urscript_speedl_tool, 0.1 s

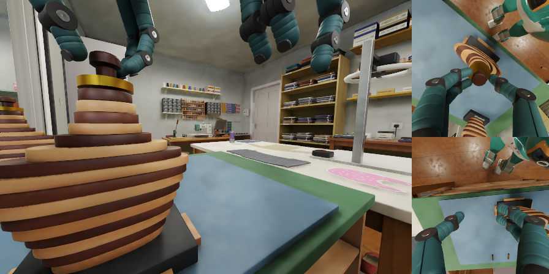R 90 -73 137, -1 100 0, -90 -1 -45, 58, tips 0 -38 145, 12 37 146, -12 37 147. L -105 -72 148, 0 100 0, -46 0 -89, 29, tips 0 24 146, 12 -22 146, -12 -22 147. Base. Head 0 5. Camera 1033, 0 9 100, 100 0 0

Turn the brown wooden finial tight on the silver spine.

speedl(in_tool([0.000, 0.000, 0.000, 0.00, 0.00, 0.00]), a=5) # right
rq_move(138) # right
set_thumb([0.000, 0.000, 0.000]) # right
set_index([0.000, 0.000, 0.000]) # right
set_middle([0.000, 0.000, 0.000]) # right
speedl(in_tool([0.009, -0.003, 0.000, -0.01, 0.01, -2.07]), a=5) # left
rq_move(197) # left
set_thumb([0.000, 0.000, 0.000]) # left
set_index([0.000, 0.000, 0.000]) # left
set_middle([0.000, 0.000, 0.000]) # left
set_base([0.000, 0.000, 0.00])
set_head([0.00, 0.00])
